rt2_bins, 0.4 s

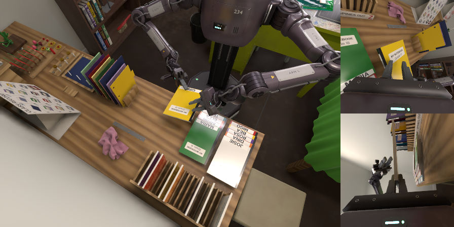R 413 -103 93, 70 68 22, 17 14 -97, 7. L 538 -19 174, 17 -74 -65, -51 -64 58, 24. Base. Camera 929 99 950, -37 -23 -90, -40 92 -8

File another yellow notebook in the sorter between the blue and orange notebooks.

0 141 127 160 149 97 142 255 138 152 187 114 144 131 199 128 128 128
